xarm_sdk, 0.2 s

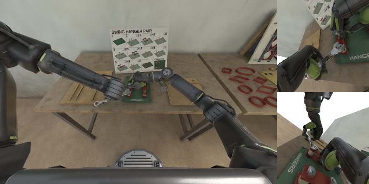R 491 44 44, 2 62 -79, 1 79 62, 0, tips 21 44 80, 17 50 125, 6 44 75, -10 40 66, -22 38 60. L 416 136 30, 1 13 -99, -92 -38 -6, 4, tips 18 -33 107, 18 -58 108, 7 -45 63, -10 -43 56, -22 -42 51. Base. Head 0 50. Camera 96 -1 463, 65 0 -76, 0 -100 0
right.set_servo_cartesian([490.6, 44.0, 43.5, 141.9, 0.8, 178.9])
right.set_gripper_position(0)
right.move_thumb(20.8, 43.8, 80.3)
right.move_index(16.7, 50.5, 125.2)
right.move_middle(6.3, 43.5, 74.7)
right.move_ring(-9.9, 40.2, 66.0)
right.move_little(-22.3, 38.3, 60.0)
left.set_servo_cartesian([415.7, 135.5, 30.2, -176.7, 6.8, -67.4])
left.set_gripper_position(37)
left.move_thumb(18.0, -32.7, 106.7)
left.move_index(18.3, -58.3, 107.8)
left.move_middle(6.6, -45.4, 62.8)
left.move_ring(-9.8, -42.9, 55.9)
left.move_little(-21.7, -41.8, 51.1)
base.move(0.0, 0.0, 0.0)
head.move(0.0, 49.9)

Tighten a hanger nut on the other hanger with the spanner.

right.set_servo_cartesian([490.0, 45.2, 33.2, 142.7, 0.5, 179.1])
right.move_thumb(20.8, 43.9, 80.2)
right.move_index(16.6, 51.2, 124.4)
right.move_middle(6.2, 43.0, 75.1)
right.move_ring(-10.0, 40.2, 65.8)
right.move_little(-22.3, 38.3, 59.9)
left.set_servo_cartesian([419.6, 136.3, 30.9, -176.7, 6.8, -67.4])
left.set_gripper_position(5)
left.move_thumb(20.4, -55.8, 92.3)
left.move_index(23.3, -36.6, 91.9)
left.move_middle(6.6, -45.2, 63.2)
left.move_ring(-9.9, -43.2, 55.7)
left.move_little(-21.3, -41.8, 51.1)
